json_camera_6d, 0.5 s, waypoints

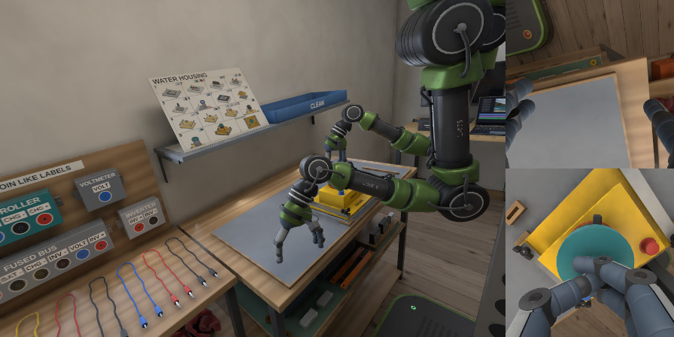R 356 1 1020, 15 92 35, 98 -17 4, 0, tips 0 10 135, 12 -7 140, -12 -8 139. L 131 227 668, 15 93 34, -91 26 -31, 109, tips 0 64 146, 12 -63 147, -12 -63 147. Base. Camera 586, -16 -92 -35
{"right": {"position": [0.356, 0.001, 1.020], "rotation": [-0.098, -0.341, 0.935, 0.984, -0.171, 0.041], "gripper": 0.000, "thumb": [0.000, 0.010, 0.135], "index": [0.012, -0.007, 0.140], "middle": [-0.012, -0.008, 0.139]}, "left": {"position": [0.131, 0.227, 0.668], "rotation": [0.377, 0.261, -0.889, -0.913, 0.263, -0.311], "gripper": 0.109, "thumb": [0.000, 0.064, 0.146], "index": [0.012, -0.063, 0.147], "middle": [-0.012, -0.063, 0.147]}, "base": [0.000, 0.000, 0.000]}

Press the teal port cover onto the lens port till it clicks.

{"right": {"position": [0.355, -0.026, 1.012], "rotation": [-0.098, -0.339, 0.936, 0.984, -0.174, 0.040], "gripper": 0.074, "thumb": [0.000, -0.047, 0.145], "index": [0.012, 0.044, 0.147], "middle": [-0.012, 0.044, 0.147]}, "left": {"position": [0.131, 0.226, 0.669], "rotation": [0.377, 0.259, -0.889, -0.914, 0.261, -0.311], "gripper": 0.110, "thumb": [0.000, 0.064, 0.146], "index": [0.012, -0.063, 0.147], "middle": [-0.012, -0.063, 0.147]}, "base": [0.000, -0.001, 0.000]}
